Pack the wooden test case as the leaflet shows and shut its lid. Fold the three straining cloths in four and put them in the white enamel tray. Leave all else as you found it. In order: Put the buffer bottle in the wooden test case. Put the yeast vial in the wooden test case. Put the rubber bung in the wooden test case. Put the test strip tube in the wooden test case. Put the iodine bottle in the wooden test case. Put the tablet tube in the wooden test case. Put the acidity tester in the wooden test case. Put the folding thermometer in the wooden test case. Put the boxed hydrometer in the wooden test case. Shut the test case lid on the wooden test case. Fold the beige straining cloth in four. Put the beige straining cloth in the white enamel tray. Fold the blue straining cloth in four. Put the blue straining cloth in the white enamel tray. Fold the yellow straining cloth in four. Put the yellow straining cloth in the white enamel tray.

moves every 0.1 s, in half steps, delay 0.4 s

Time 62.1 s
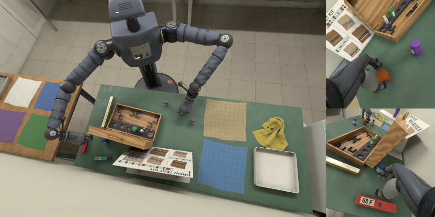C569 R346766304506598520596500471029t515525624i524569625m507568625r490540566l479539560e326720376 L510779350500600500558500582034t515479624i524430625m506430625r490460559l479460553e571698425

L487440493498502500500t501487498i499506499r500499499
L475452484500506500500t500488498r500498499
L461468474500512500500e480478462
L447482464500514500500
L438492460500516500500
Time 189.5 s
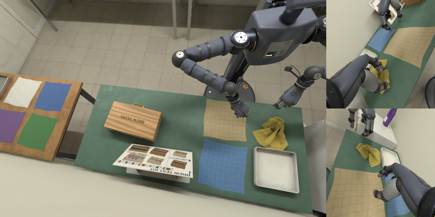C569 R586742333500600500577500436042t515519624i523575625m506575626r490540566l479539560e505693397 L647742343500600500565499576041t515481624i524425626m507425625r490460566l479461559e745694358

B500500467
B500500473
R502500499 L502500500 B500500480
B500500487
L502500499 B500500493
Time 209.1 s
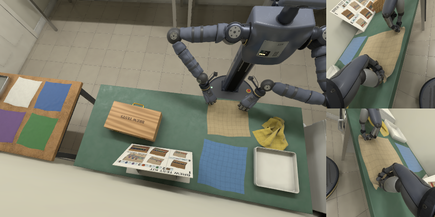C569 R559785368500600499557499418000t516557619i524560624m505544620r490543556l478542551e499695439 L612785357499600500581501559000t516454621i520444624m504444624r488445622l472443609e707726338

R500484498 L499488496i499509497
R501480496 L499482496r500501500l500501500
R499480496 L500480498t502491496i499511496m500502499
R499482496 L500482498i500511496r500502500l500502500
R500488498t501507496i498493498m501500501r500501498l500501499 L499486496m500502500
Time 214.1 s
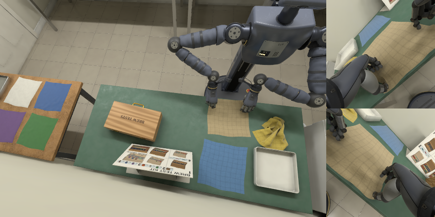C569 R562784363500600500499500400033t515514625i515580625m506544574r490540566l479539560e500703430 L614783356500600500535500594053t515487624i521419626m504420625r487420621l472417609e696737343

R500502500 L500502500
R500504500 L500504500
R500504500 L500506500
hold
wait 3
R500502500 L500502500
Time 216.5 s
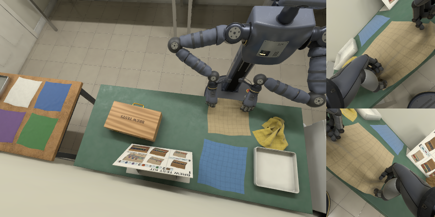C569 R562784363500600500499500400018t515524624i515569625m506543574r490540565l478539559e500704429 L614785356500600500535500594031t515476624i521431625m504430625r487431621l472430609e696738344

Rt500503500i500497500m500500497r500500497l500500498 Lt500497500i500503500m500502500r500503500l500502500
Rm501500497r500500497l500500498 L502502500t500499500m500502500l500502500
Rt499500500i499500500r500501498l500501498 Lt500501500i500501500r500502500l500502500
Rt499499501i499501501m500501499r499502500l500501500 Lr500502500l500502500
Rm500501501l500500501 Lt500502501l500502500
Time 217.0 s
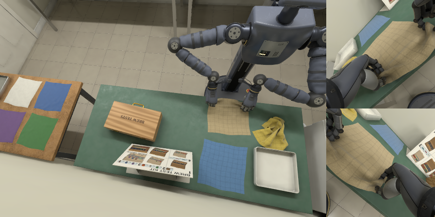C569 R562785363500600500499500400005t516532623i516560624m506543568r490540560l479540555e500704429 L614785356500600499535501594018t515468623i521436625m504433624r487436621l473435609e696738344

Rt500504499i501496499r500501501 L500504500t500497500i500502500m500502500
R500502500t500507498i501492498m500501500r500501499l500500499 Lt500494499i500503500
Rm500500498r500501498l500501498 L500506500m500502500r500501500l500501500
Rm500500497 Lt501495499i500503500m500502500r500502500l500502500
R500502500t500503499i500497499m500500498r500501498 Lm500502500r500502500
Rl500501499 L501504502t500497499i500502500m500502500r500502500l500502500
Rm500501499 Li500502499m500502500r500502500
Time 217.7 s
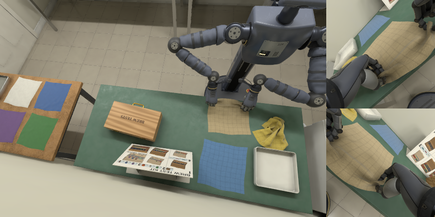C569 R562785363500600500499500400000t516536622i516556624m507544566r490542559l478540553e500704429 L614785356500600500535500594013t515466623i521439624m504436624r487440621l472438609e696738344

Rt501504500
Lt500498500l500501500
Ri501496499 L502504500i500501500
hold
Rt501504499i501495499 Li500502500m500501500r500501500l500501500
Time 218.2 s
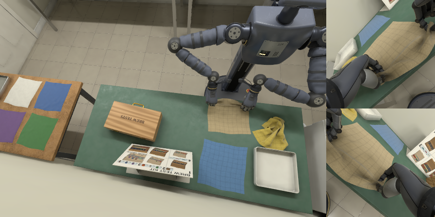C569 R562785363500600500499500400000t515538622i517554623m507545563r490543556l478542551e500704429 L614785356500600500535501594005t516460622i521442624m504440624r487442621l472441609e696738344

Lt500498499
Rt501505499
Ri501494498 Lt500497499i500502500m500501500r500501500
R499498498t501509497i501491497 L500500498t501494498i500504499m500502500
R499490496t501510496i501490496 L499492496t501493498
R498480489i501490496 L498482491m500502500l500501500
R498474485t502510497 L499474487i499504499r500501500
R498474483500498500500 L500474484t500494498l500501500
R499476479500496500500 L499476479500502500500m500502499r500502500l501501500
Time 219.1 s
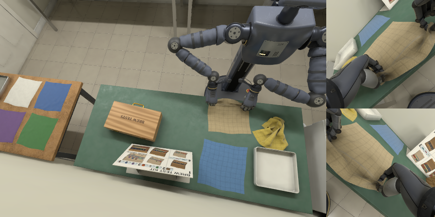C569 R562785363500600500499500400000t515539623i517554624m507545563r490543556l478542551e500704429 L614785356500600500535500594002t516459622i521443624m504442624r487445621l472443609e696738344

R497478477500494502500 L500478475i500505498
R498480475500494500500 L500480475500502500500l500501500
R498480475500494500500 L502480476
R498478475500494500500 L502480476500502500500
R500480475500494500500 L500480475e507478487
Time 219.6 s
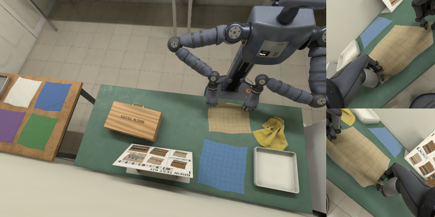C569 R561778359500600500500500400000t514539623i517554624m507545563r490543556l478542551e499702429 L614779352500600500536500593000t515457622i521444624m504444624r487446621l472444609e697735342

R498480475 L500480475500502500500
R497480477498496500500 L499480477
R498484481498494500500 L501484480
R500486484500496500500 L502486484500502500500
R499490487 L501490488
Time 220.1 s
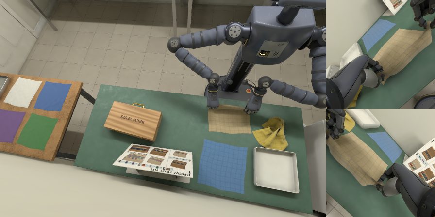C569 R561773352500600500506500400000t514539623i517554624m507545563r490543556l478542551e499701427 L614773345500600500537500593000t515457622i521444624m504444624r487447621l472445609e699730339

R499494494 L500496492
R499498498 L500498498
hold
hold
hold
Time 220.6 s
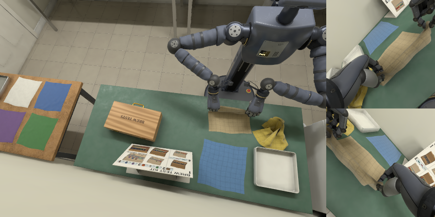C569 R560768347500600500509500400000t515539623i517554624m507545563r490543556l478542551e499701425 L614769340500600500539500592000t515457622i521444624m504444624r487447621l472445609e701727338

R500504492502498500500 L502504492502498499500
R500508484506498501500 L502508484507498498500
R498510473508500502500 L502510474509498498500
R498512467510500500500 L503512470511496497500
R498516467512500501500 L503516470511496497500
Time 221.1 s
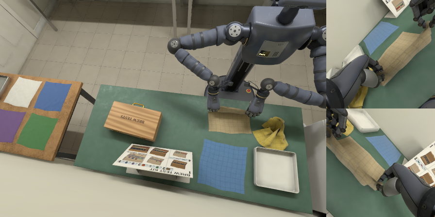C569 R560768347500600500509500400000t515539623i517554624m507545563r490543556l478542551e499701425 L614769340500600500539500592000t515457622i521444624m504444624r487447621l472445609e701726338

R497518468512500503500 L503518472511496497500
R497518468510500502500 L502520474509494496500
R497522470512500501500e512506460 L502522476509494496500e496498499
R496524472512500501500i502490496 L501524478511496497500e496498499
R496524472512500503500 L501524478511496497500
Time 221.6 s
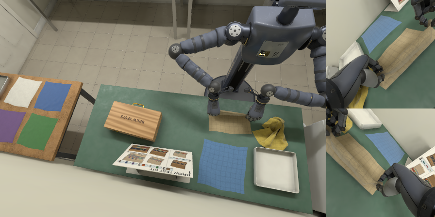C569 R560771340499600508510508401000t515539623i517554624m507545563r490543556l478542551e501704416 L615772333503600509536491593000t515457622i521444624m504444624r487447621l472445609e702726338

R497524477512500503500 L500524482509494496500
R497522481510500500500 L502520484509496496500
R498516485506500499500 L501514488507498498500
R498510489504500501500 L500510492504498499500
R499506496 L501506496
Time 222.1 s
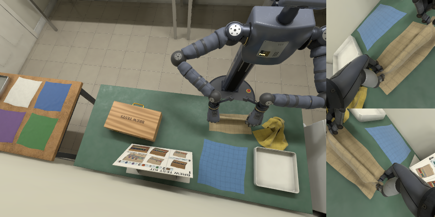C569 R559778332498598520510520402000t516539623i517554624m507545563r490543556l478542551e504707405 L615778327506598519531480593000t515457622i521443624m504444624r487447621l472445609e701727338

L502502499
hold
hold
Lm500501500
Rt500502499i500499499m499500502r500499502l501499501 Lt500502500i500499500m500495501r500493501l499494501
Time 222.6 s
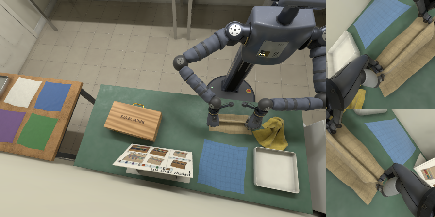C569 R559782328497597526510526404000t516539623i517554624m507545563r490543556l478542551e507709399 L615782324507596525528474592000t516457622i521443624m504444624r487447621l472445609e700728338

Rt499486501i498514502m499498507r500498506l501498505 Lt500518503i500486502m500484502r500482501l499485501
Rt499476501i498525501m500499507r500499506 Lt499528503i500478501m500479501r501480500l500475500
Rt499477501i498523501m500499508r500499503 Lt499525502i500480500m500482500r501481499
Rr500500502l500500502 Lt500514500r500488499l501488499
Rm500500504r500500502 Ll501496499
Rl500500502 Li500499500
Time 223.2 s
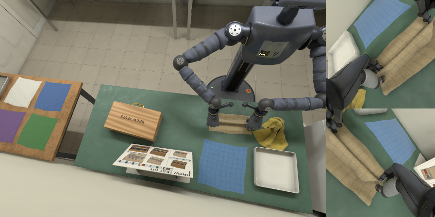C569 R558782328497597526510526404006t515532624i516562625m506544567r490541560l479540554e507709399 L615782324507597525528474592018t515467624i521435626m504433626r487435622l471434610e700728338

Rr500500502
hold
Rr500499501l500500501
Rr500499501
hold
Rl501499501
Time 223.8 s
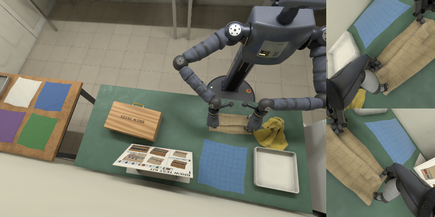C569 R559782328497597525510526404034t515513624i515580625m506544575r490541565l478540558e507709400 L615782324507597525528474592052t515487624i521420625m504419625r487419621l472417609e700728338

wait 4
R502498499494502499500 L498498500496500501500
R506496499488502499500 L496496501489500503500
R511494498482502500500 L493494502482502506500
R513492497478502499500 L493492502478504507500
R513492497476502498500 L491492502477502509500
R513494497476502498500 L492494500477502509500
R513494497476500498500 L492494500475504508500
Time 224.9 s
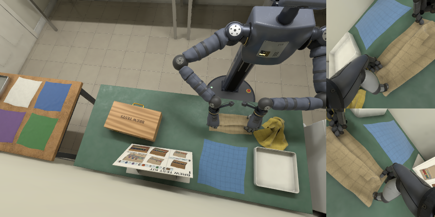C569 R559781328498598521509521403034t515513624i515580625m506544575r490540566l479539560e506709401 L614781324506598521528478593052t515487624i521420625m504419625r487419621l472417609e700728338

R515492498476500498500 L491494502476504506500e500500500
R515494498476502498500 L489494502478502507500
R513494497476502498500 L489492502477502509500
R513494497474502498500 L491494502477504509500
R514494495476502496500 L492496500478504507500
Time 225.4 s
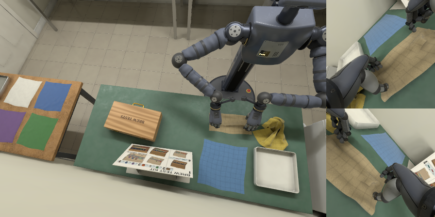C569 R563779326499600499508499400034t515513624i515580625m506544575r490540566l479539560e505711406 L612779323499600499532501595052t515487624i521420625m504419625r487419621l472417609e702729339

R512500493482502498500 L493502496482502506500
R511508490486500499500 L494508492486500505500
R505518487492500500500e506512491 L494516490
R503518488 L495518488
R502512492 L498512493
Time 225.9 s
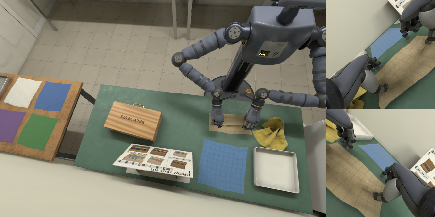C569 R567778324501597476506476403034t515513624i515580625m506544575r490540566l479539560e505716411 L609778323491597477534524591052t515487624i521420625m504419625r487419621l472417609e701731340

L500504498
hold
hold
L500500498
R499500496 L499500494
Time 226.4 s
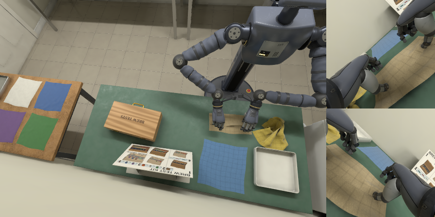C569 R568781321502595469505469405034t515513624i515580625m506544575r490540566l479539560e506719409 L607781320489595472533530589052t515487624i521420625m504419625r487419621l472417609e700733341

R498500489 L500500490
R498498485 L499500485e499490494
R498498483 L500500484
R500500482 L498500481498502500500
R498500481 L498500481
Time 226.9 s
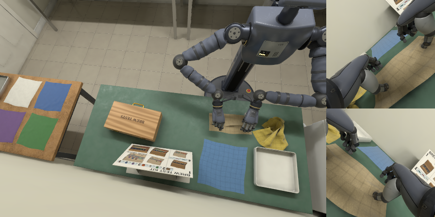C569 R568781321502595469505469405034t515513624i515580625m506544575r490540566l479539560e506719409 L607781320489595472533530589052t515487624i521420625m504419625r487419621l472417609e701733341

R498498481 L498498481
R498498481 L500498482
R498500483 L500500484
R499500485 L499500485
R498500489 L498500489
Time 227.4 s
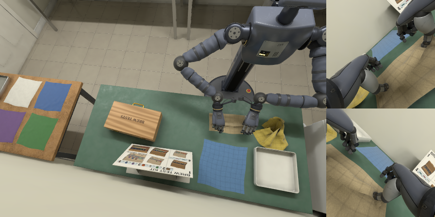C569 R568781316502595469505469405034t515513624i515580625m506544575r490540566l479539560e507719406 L607781315489595471534531589052t515487624i521420625m504419625r487419621l472417609e701731340

R499500494 L500500492
R501500496
hold
hold
hold
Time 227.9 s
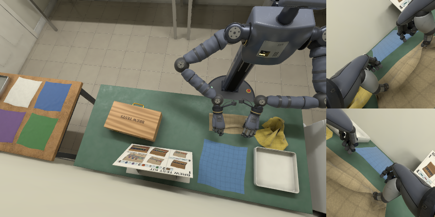C569 R567781312502595469505469405034t515513624i515580625m506544575r490540566l479539560e509720404 L607781310489595471534531589052t515487624i521420625m504419625r487419621l472417609e701731340

L500496502
R499500498 L500490502
R499500496 L501488504
R499498494 L502490507500500502500
R499498494 L504492509e502494499
R499500494 L505498514
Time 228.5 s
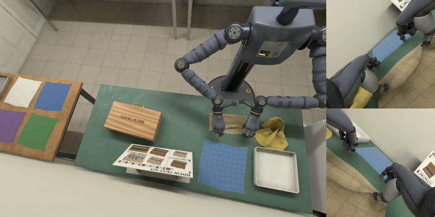C569 R567781311502595469505469405034t515513624i515580625m506544575r490540566l479539560e509720403 L607781310489595471534531589052t515487624i521420625m504419625r487419621l472417609e701731340

R499500494 L504502516
R499500494 L504504516
R499500494 L503506511
R499500494 L502510507
R499500494 L500510500
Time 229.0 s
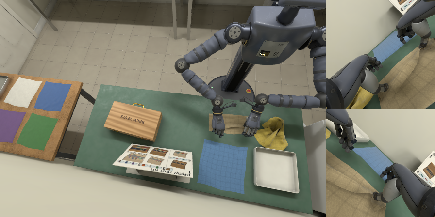C569 R567781310502595469505469405034t515513624i515580625m506544575r490540566l479539560e509720402 L607778312489595471534532589052t515487624i521420625m504419625r487419621l472417609e702730339

R499500494 L499510494
R499500494 L498506489
R499500494 L499502485
R499500494 L498500483
R499500494 L498500481
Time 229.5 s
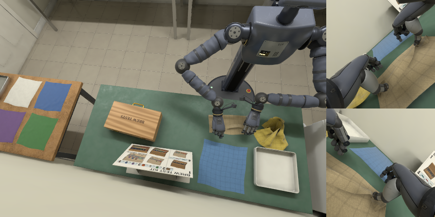C569 R567781308502595469505469405034t515513624i515580625m506544575r490540566l479539560e510720401 L608781315489595471534532589052t515487624i521420625m504419625r487419621l472417609e702731340

R499500494 L498498483
R499500494 L498498483e498490493
R499500494 L498500483
R499500494 L500500484
R499500494 L500500484
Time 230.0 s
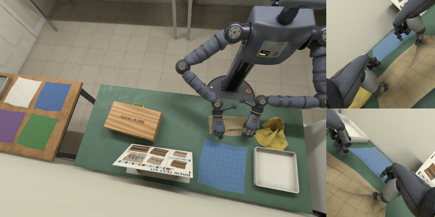C569 R567781306502595469505469405034t515513624i515580625m506544575r490540566l479539560e510720400 L608781311489595471534531589052t515487624i521420625m504419625r487419621l472417609e702731340

R499500494 L500500484
R499500494 L498500485
R499500496 L497500487
R499500496 L498500489
L500498492
